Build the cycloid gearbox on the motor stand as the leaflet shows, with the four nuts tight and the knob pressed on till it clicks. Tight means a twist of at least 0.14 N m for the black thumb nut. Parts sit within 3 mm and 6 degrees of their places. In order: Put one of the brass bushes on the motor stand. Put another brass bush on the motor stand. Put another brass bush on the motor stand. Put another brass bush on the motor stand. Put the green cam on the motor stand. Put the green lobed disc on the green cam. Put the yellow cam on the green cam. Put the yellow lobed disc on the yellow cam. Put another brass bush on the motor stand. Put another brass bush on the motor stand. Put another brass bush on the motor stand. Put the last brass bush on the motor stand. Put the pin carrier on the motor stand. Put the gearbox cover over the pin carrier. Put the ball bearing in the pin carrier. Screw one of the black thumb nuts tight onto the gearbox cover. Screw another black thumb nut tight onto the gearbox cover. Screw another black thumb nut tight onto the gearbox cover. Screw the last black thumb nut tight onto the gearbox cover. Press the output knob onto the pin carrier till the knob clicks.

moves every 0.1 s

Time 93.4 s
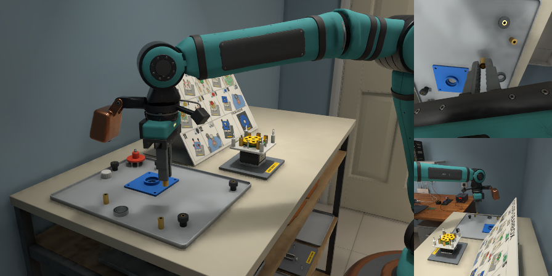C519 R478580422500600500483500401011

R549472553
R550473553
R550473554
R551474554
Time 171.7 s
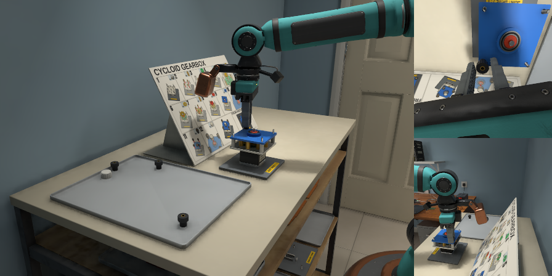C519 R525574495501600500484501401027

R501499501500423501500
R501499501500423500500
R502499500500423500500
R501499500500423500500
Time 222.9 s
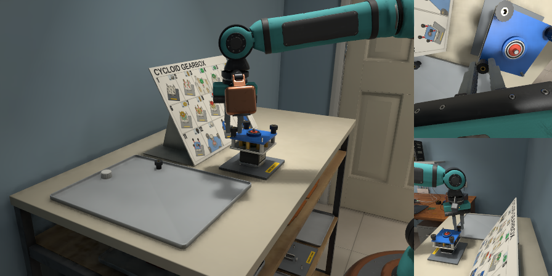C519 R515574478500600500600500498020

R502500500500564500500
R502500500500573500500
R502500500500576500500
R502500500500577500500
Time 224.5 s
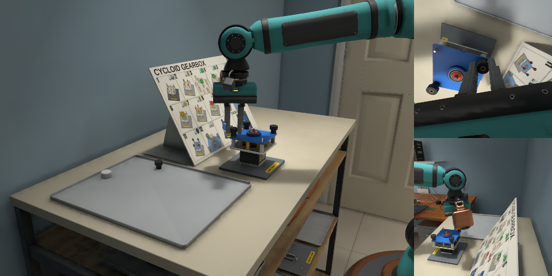C519 R515574478500600500401500510020

R502499500500577500500
R501499500500577500500
R501499500499577500500
R501499500499574500500
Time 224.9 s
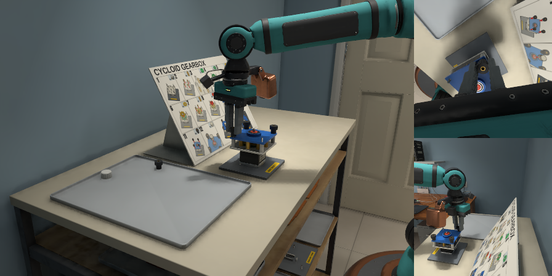C519 R515574478500600500441500581020

R501499500499554500500
R501499500499532500500
hold
hold
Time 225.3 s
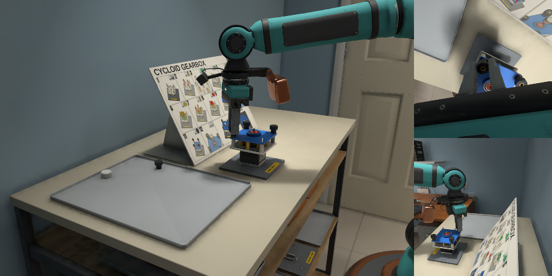C519 R515574478500600500484500599020

hold
R501499500500500500500
hold
hold
R501499500500477500514
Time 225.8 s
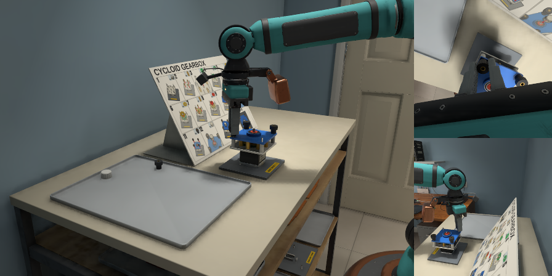C519 R515574478500600500484500599020

R502499500500454500508
R502499500500434500500
R502499500500427500500
R502498500500424500500
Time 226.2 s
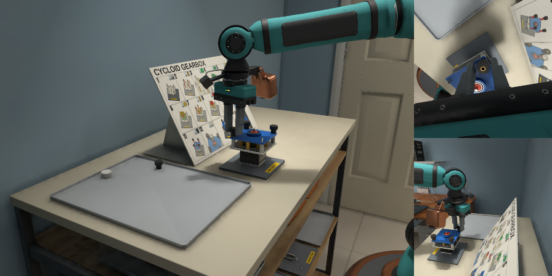C519 R515574478500600499427501568028

R501499500500423500500
R501498500500423501500
R501499500500423501500
R502498500500423501500
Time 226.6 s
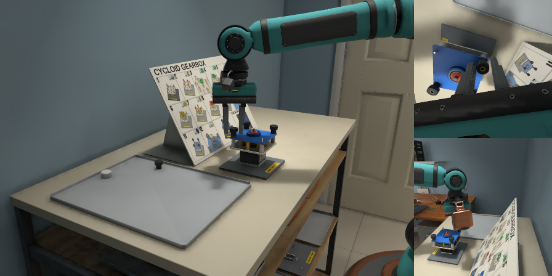C519 R515574478501600499400501491028

R502499500500423501500
R502499500500423501500
R501499500500423501500
R501498501500423501500
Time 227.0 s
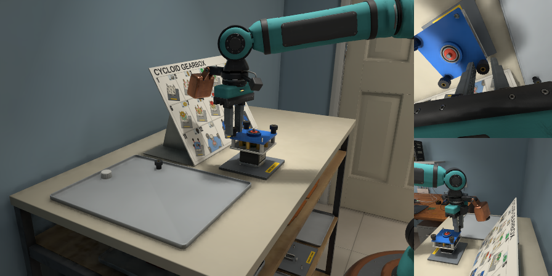C519 R515574478501600500440500420028

R501498501500423500500
R502498501500423500500
R502499500500423500500
R502499500500423501500
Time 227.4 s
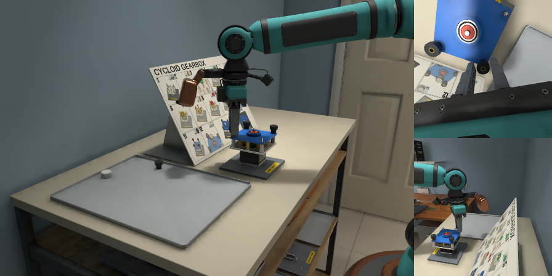C519 R515574478501600501518500402028

R501499500500423501500
R501498500500423500500
R501498500500423500500
R501499500500423500500
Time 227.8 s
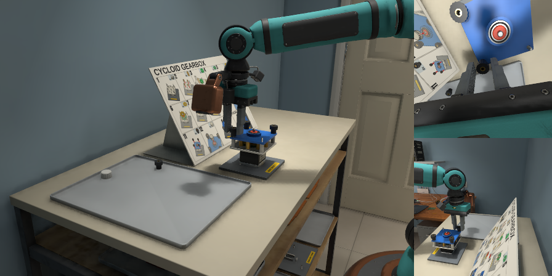C519 R515574478500600501585501448028

R501499500500423500500
R501499500500423500500
R501498500500423500500
R501498500500423499500
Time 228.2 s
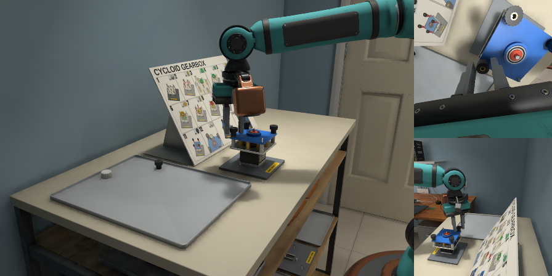C519 R515574478499600500596501528028

R501498500500423499500
R501499500500423500500
R501499500500427500500
R502499500500446500500
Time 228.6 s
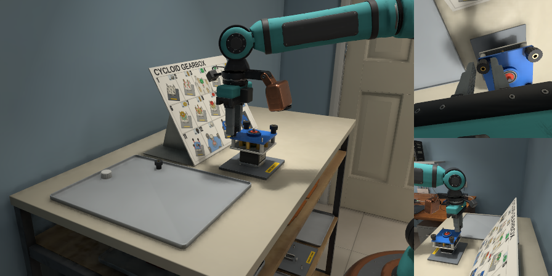C519 R515574478499600499546501589028

R502498500501472500472
R502498500501509500500
R501498500500541500500
R501498500500563500500
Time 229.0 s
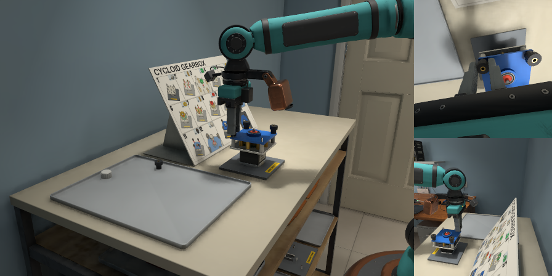C519 R515574478500600500553500585020

R501498500500573500500
R501498500500576500500
R502498500500576500500
R502498501500577500500
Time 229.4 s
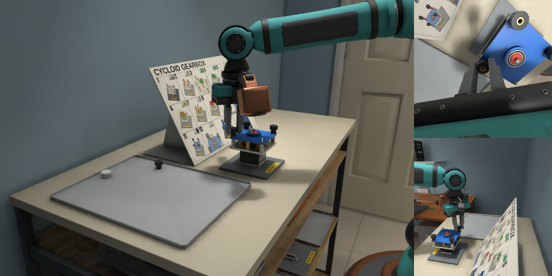C519 R515574478500600500598500520020

R502498501500577500500
R502498501500577501500
R502498500500577501500
R502498500500577501500
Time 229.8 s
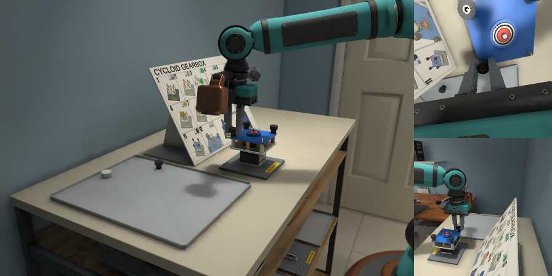C519 R515574478500600500580500441020

R502498500500577500500
R502498500500577500500
R502498500500577500500
R502498500500577500500
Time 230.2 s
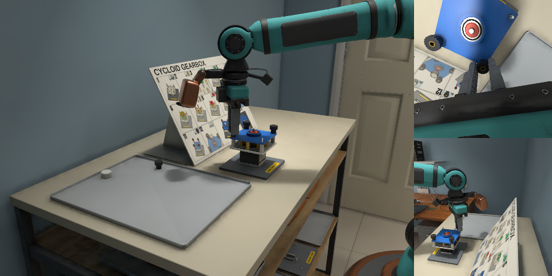C519 R515574478500600500510500401020

R502498500500577500500
R502498500500577500500
R502498500500577500500
R502498500500577500500
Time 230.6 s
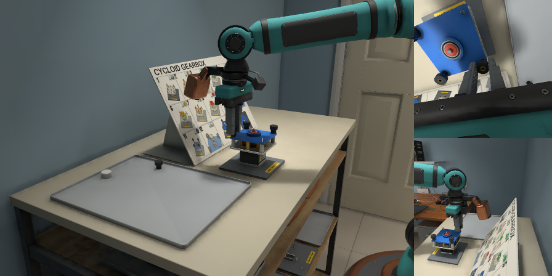C519 R515574478500600500433500426020

R502498500500577500500
R502498500500577500500
R502498500500578500500
R502498500500578500500
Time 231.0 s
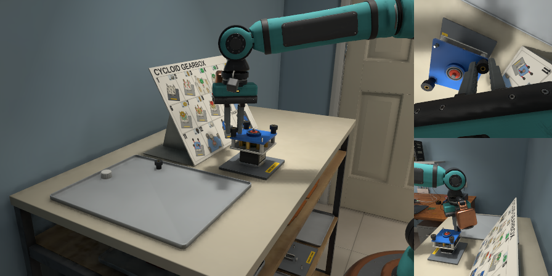C519 R515574478500600500400500500020

R502498500500577500500
R502498500499577500500
R502498500499577500500
R502497500499577500500
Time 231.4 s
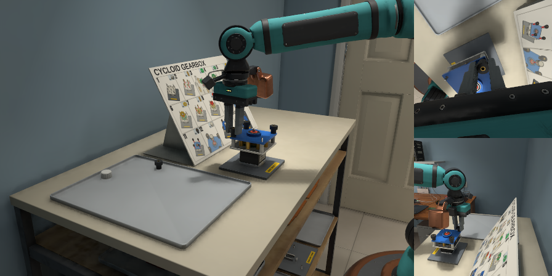C519 R515574478500600500433500574020

R502497500499573500500
R501497500499554499500
hold
hold
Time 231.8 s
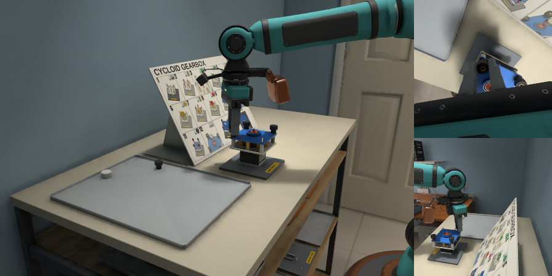C519 R515574478500600500482500598020

R501497500500505500500
hold
hold
hold
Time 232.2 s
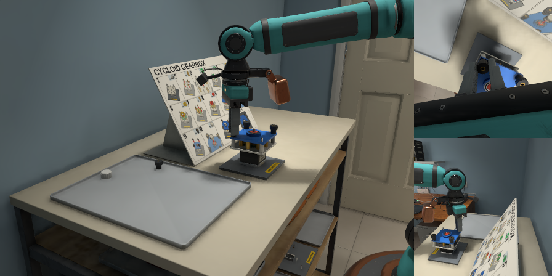C519 R515574478500600500485500599020

R502497500500477500515
R502497500500453500508
R502498500500434500500
R501499500500427500500
